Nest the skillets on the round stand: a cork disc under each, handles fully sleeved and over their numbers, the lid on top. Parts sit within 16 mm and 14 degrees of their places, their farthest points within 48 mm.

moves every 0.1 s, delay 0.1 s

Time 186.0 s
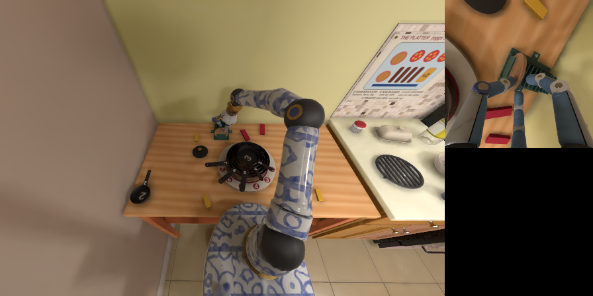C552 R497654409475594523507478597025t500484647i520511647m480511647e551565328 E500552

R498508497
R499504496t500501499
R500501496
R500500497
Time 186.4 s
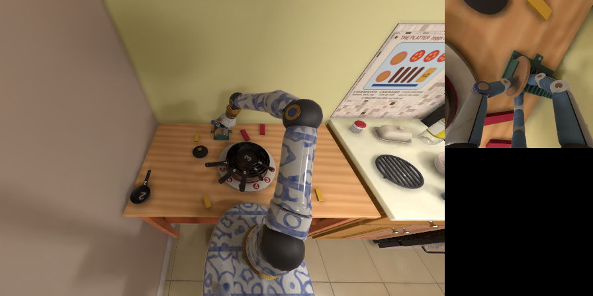C552 R496657408475594523507478597024t500485646i520511647m480511647e550566328 E500552

Rt500499500
Rt500499501
hold
Rt500509500
Rt500519492
Rt500518492
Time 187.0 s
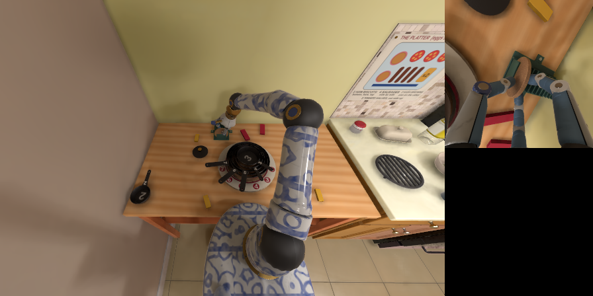C552 R496657408475594523507478597024t500486647i520511647m480511647e550565328 E500552

Rt500522486
Rt500523485i499496500m500497500
Rt500523483i499494499m499494499
Rt500523482i499490499m499491498
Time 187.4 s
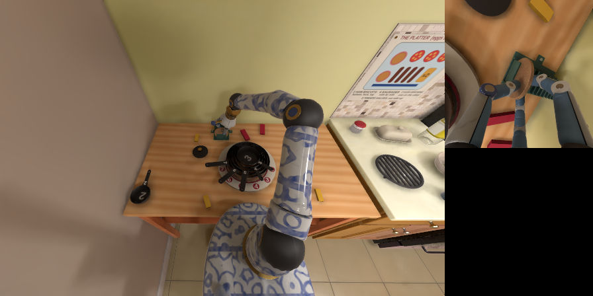C552 R496657407475594523507479597020t500496644i520515647m480515647e550565328 E500552

Rt500523481i499486497m500488497
Ri499484497m500485497
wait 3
R501493501
R502488501500500501500
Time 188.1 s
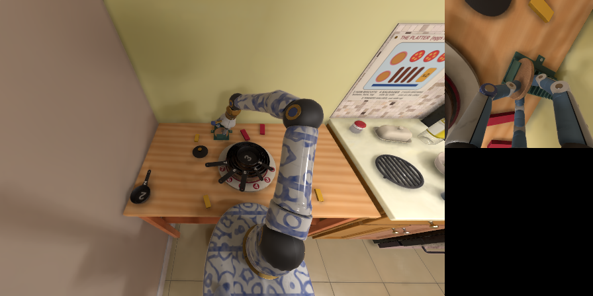C552 R496657407475594523507479597019t500496643i520514647m480514647e550565328 E500552

R503483501500500507500e517501495
R505479500500500513500i500496499m501497500e529503493
R508475499500500516500i500494499m501494500e534504491
R508473497499501516500i499490497m501491499e534505490
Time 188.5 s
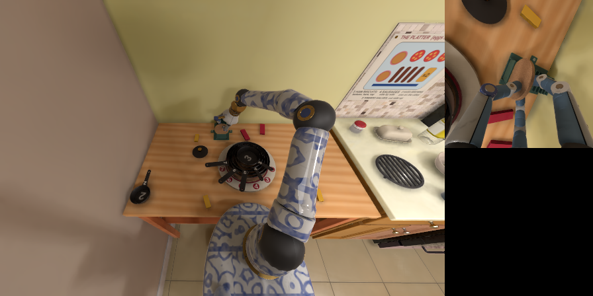C552 R497649407463590523510480597019t500500641i520517647m480517647e556565325 E500552

R510477492496506514500i497483496m503483497e527501488
R511482488492510511500i492480494m508480494
R512484485490512509500
R512486484489512508500
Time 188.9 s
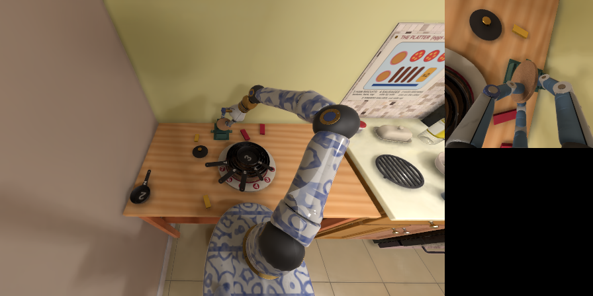C552 R501639403449583521524490597024t500502639i522519648m478519649e568564320 E500552

R514488483488513507500
R513490482487513507500
R513491482487512507500
R514493482488512506500
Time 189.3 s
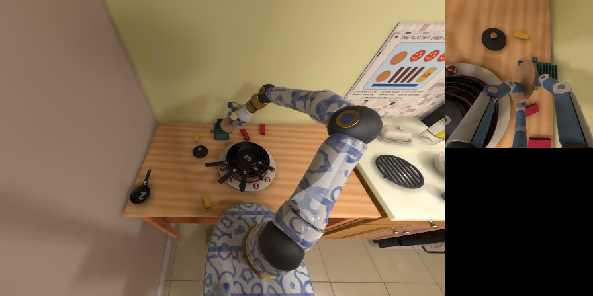C552 R507634396444581517543511590023t500502640i522519648m478519648e572560313 E500552

R515496481488512506500
R515498480487512506500
R515499480487512506500
R515501480487512506500
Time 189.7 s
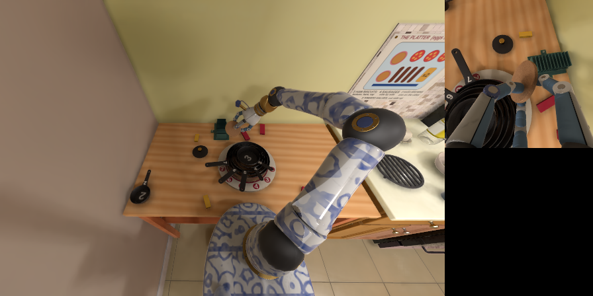C552 R513632387439578513557531576024t500502640i522519648m478519648e576557306 E500552

R515501480487512506500
R516501480486512505500
R515501479486511505500e509498487
R515502479486511505500
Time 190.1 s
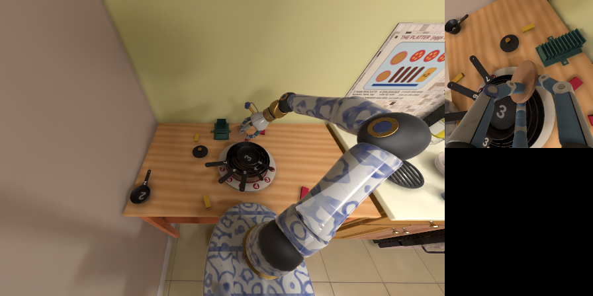C552 R520632378435575510566549557024t500502639i522519648m478519648e579554299 E500552

R516501479486511505500
R515501479486511505500
R515501479485511505500
R515501480485511504500
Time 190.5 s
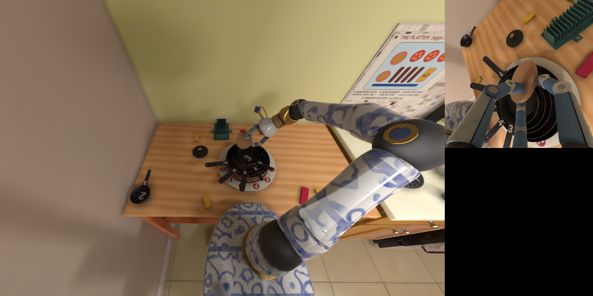C552 R526633369431572506569564533023t500501640i522518648m478518648e582553293 E500552

R514501480486510504500
R514501480486510504500
R512501483488508503500
R509501488491506502500
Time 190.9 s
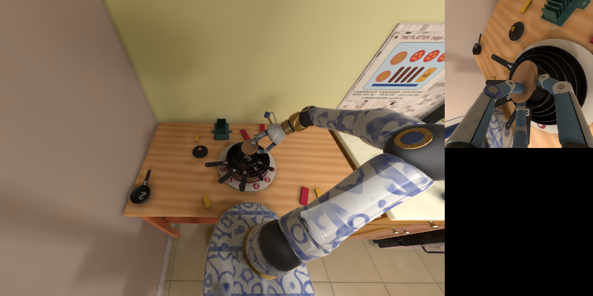C552 R532633360427568503568573507023t500502640i522519648m478519648e582551287 E500552

R505501493494503501500
hold
hold
hold
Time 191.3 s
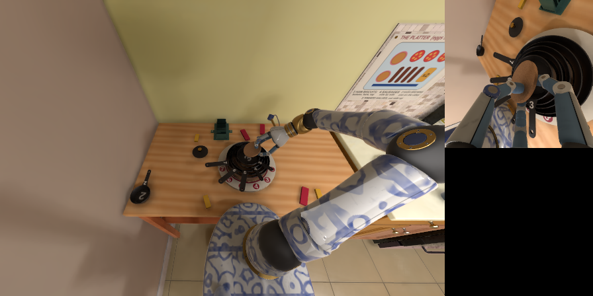C552 R534634357426567501567574499024t500502640i522519648m478519648e582550286 E500552

hold
R499508500
R499517501
R498523502500501501500e512513508
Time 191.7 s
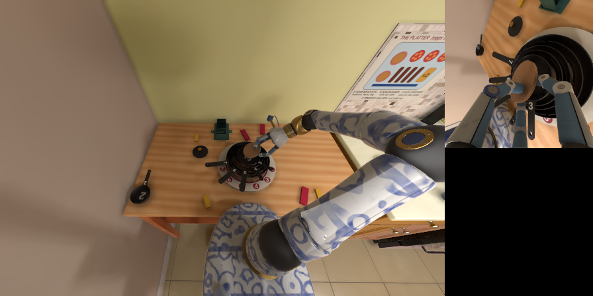C552 R534636357426567500567574500023t500501640i522518648m478518648e583551287 E500552

R498524502e512514508
R498520501e508510507
R498514500e504506505
Re502503502
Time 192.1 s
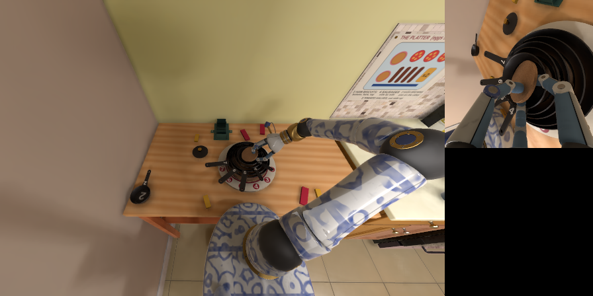C552 R533645358425566501566575499022t500501640i522518648m478518648e587556290 E500552

R500505500
hold
hold
Rt500500501i505498498m494498498
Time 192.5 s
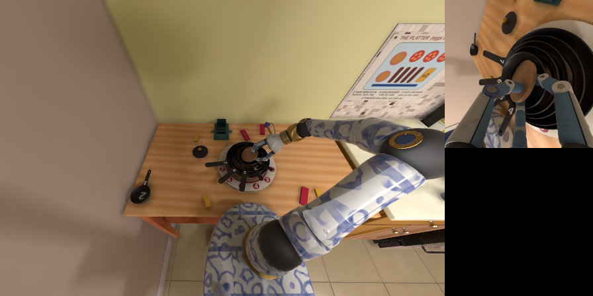C551 R533645358426567501567574499021t500500640i522516648m478517648e588556291 E500552

Rt500485505i510498498m489497498
Rt500488502i512496497m488495497
Rt500488501i512497497m488495497
Rt500488500i510502499m491501498
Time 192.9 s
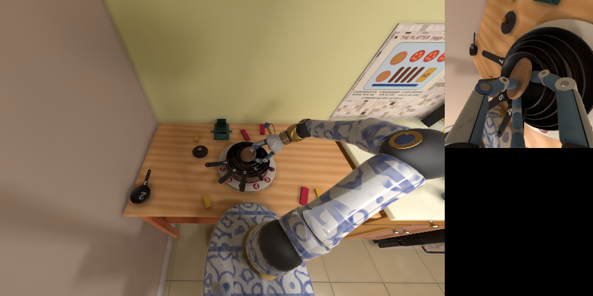C552 R533646358426567501567574499034t500488644i529511645m470510645e588557291 E500552

Rt500488500i504507503m498507501
Rt500485503i492510503m506512503
Rt500492503i486508502m513508502
Rt500497503i493504502m508503502
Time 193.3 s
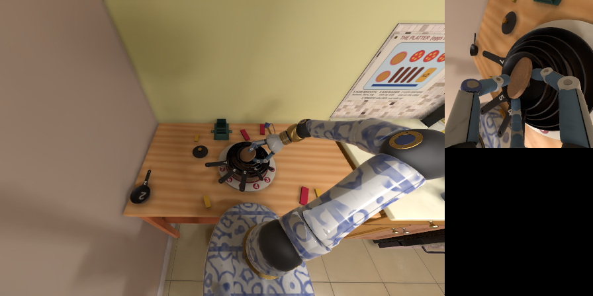C552 R533646358426567501567574499047t500472645i530513646m468513646e588557291 E500552

Ri494504502m509504502
Rt500500501i498505502m506506502
Ri499508502m505508501
R500502501500500500500i502509501m503509500
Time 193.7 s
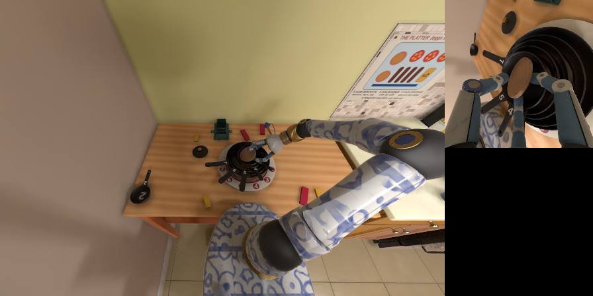C551 R533646358426567501567574499040t500471648i524513647m476513648e588557291 E500552

R501502501500500497500i505510499m501510498
R503501501500500494500i505510498m498511497
R505500501501500491500
R507498501500500488500
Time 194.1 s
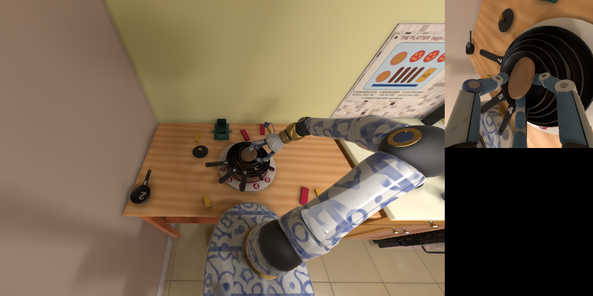C552 R534646358430572501572570499043t500471648i525518646m478518645e586554291 E500552

R506498500500500486500i501496501m495496502
R507495500500500487500i500490502m494489503
R508484500500500491500i499485502m497486502
R507474500t500502499i499495501m499495501
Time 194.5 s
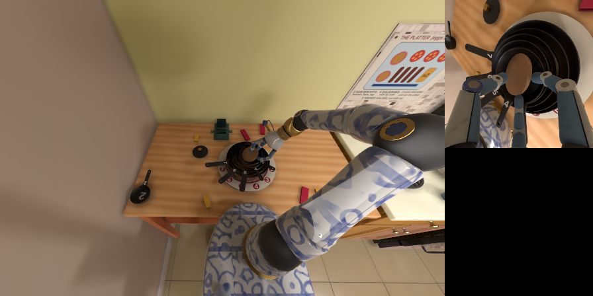C552 R537644358445583501583555499045t500471648i527514647m472513647e576547290 E500552

R506474500500500499500i499502500m502503500
R505479500t500502499i499506499
R503488500m501504499
Rm501502499
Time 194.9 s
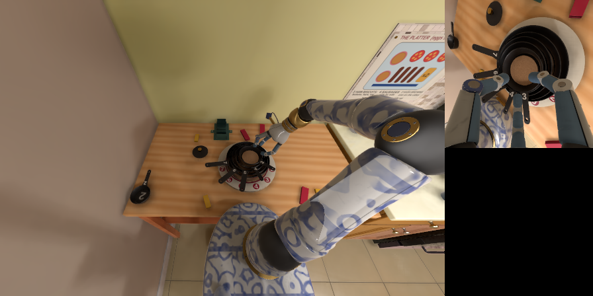C552 R540634358447584501584553499042t500472647i526513647m473513647e570542285 E500552

Rt500501500
Rm500501500
R498500499t500496500i501501500m499501500
R489500497502497498500t500490500i506504500m494504500
R477500494504494497500t500485500i511507500m489506500e490494495
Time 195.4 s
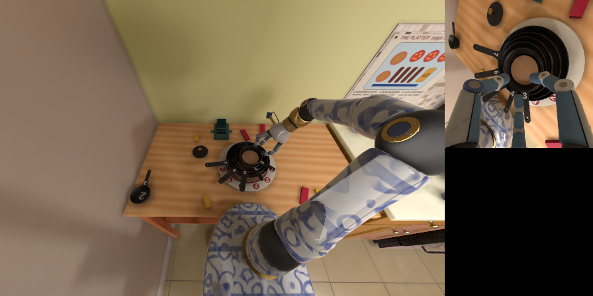C552 R539634358446584501584554499042t500473647i526515647m474515646e570542285 E500552

R463500490506490496500t500483500i514508500m486508500
R453499486507486495500t500483500i516509500m484509500
R448499485508485494500t500482500i516509500m484509500
R449500485508486495500t500482500i517510500m484510500
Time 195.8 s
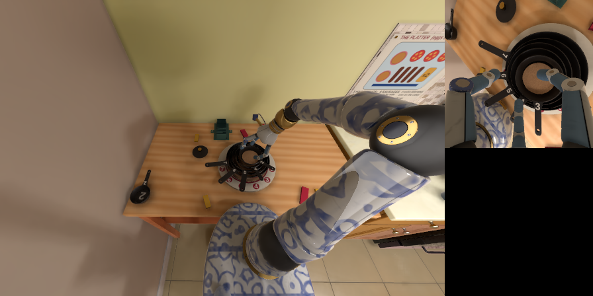C552 R525634354452587501586548516076t500453647i539523647m460523647e562537283 E500552

R457500487506487496500t500485500i514508500m486508500e480493495
R467499490505488497500e487496498
R482499495508483498500e498499500
R495500499512475500500e509502501
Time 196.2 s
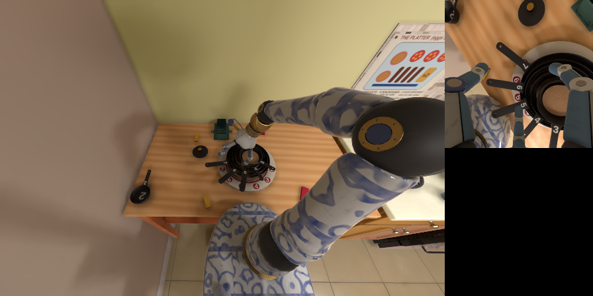C552 R506633348458591501584539538116t500434647i557533647m443533647e552534281 E500552

R501500501515466501500e517505503
R501500501517461500500
R500499500519459500500e524509504
R500499500519458500500
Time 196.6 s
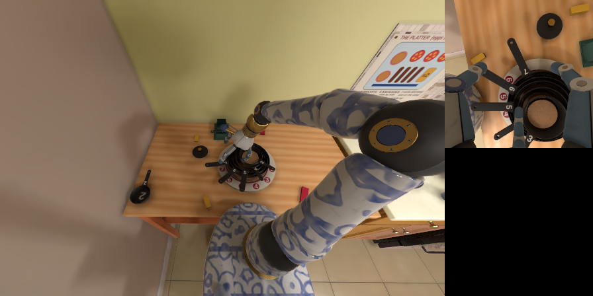C552 R504634348458591501556525579118t500433647i558533647m442534647e557536282 E500552

R501500500519458499500
R500500500519459499500
R500500500519459500500
R501500500518459500500e528518509
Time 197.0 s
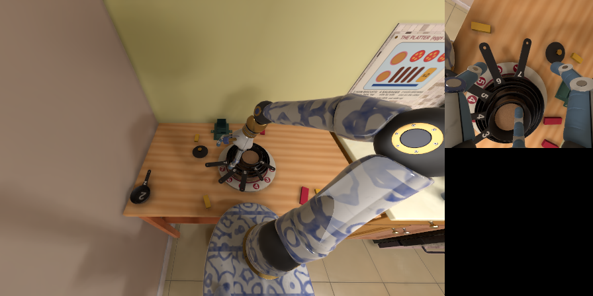C552 R505633348458591501496497600118t500433647i558533647m442534647e568540283 E500552

R501500501516464499500
R498500500513471499500
R488500496509480499500
R478499493505488498500
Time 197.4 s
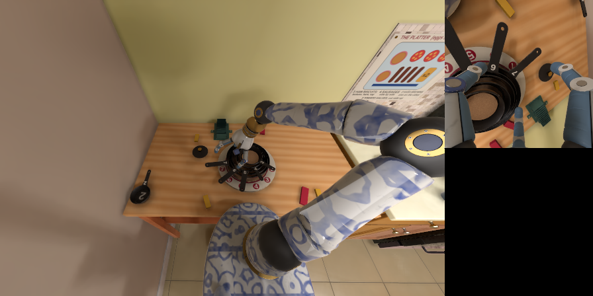C552 R504633348458591501446475580118t500433647i558533647m442534647e577547287 E500552

R463499490504489496500
R452500487505487495500
R448500485506485494500e465491518
R448499484506484495500
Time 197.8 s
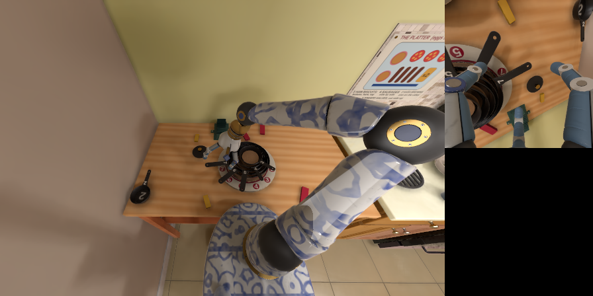C552 R490634344463593500430472566118t500433647i558533647m442534647e568544292 E500552

R447498485506484495500
R447499485505484495500
R447499485505484495500
R447499485504484495500
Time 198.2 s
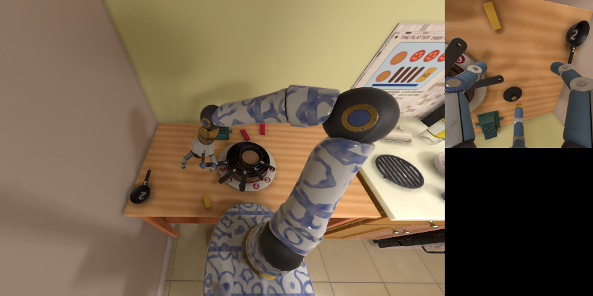C552 R467633337472596500414475544118t500433647i558533647m442534647e551541300 E500552

R447500485504484495500e457510523
R448502485504484495500
R450507485504484495500
R451512485503483496500
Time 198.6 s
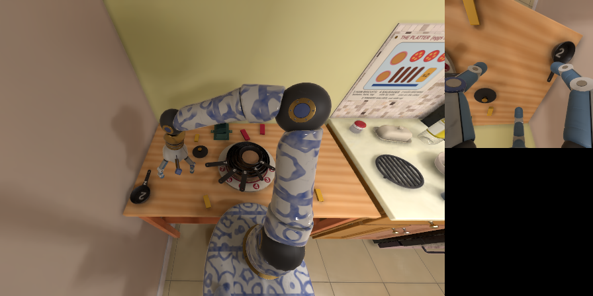C552 R444634330480598500404481520118t500433647i558533647m442534647e531545310 E500552

R453518486503483496500
R455524487503484495500
R457528487502484495500e451533512
R458531488501483495500e452537509
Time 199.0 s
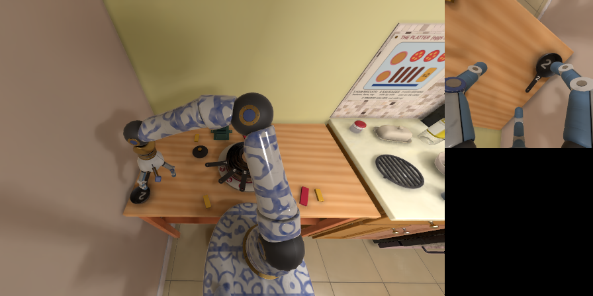C552 R424642324489599500401489495118t500433647i558533647m442534647e509556317 E500552

R458533489501483496500e451538502
R459532488502484496500e452538496
R466526489501486497500
R475520493500490498500
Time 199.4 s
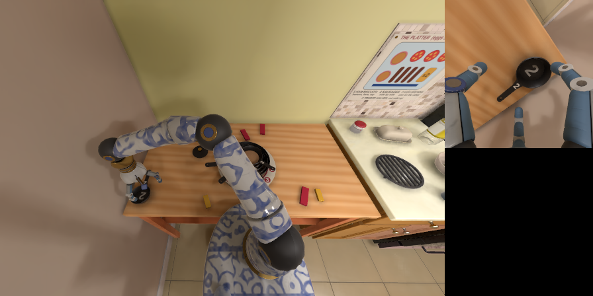C552 R406656319497600500405497470118t500433647i558533647m442534647e488573319 E500552

R487511497501495499500
R495503499501498500500
hold
R500500500
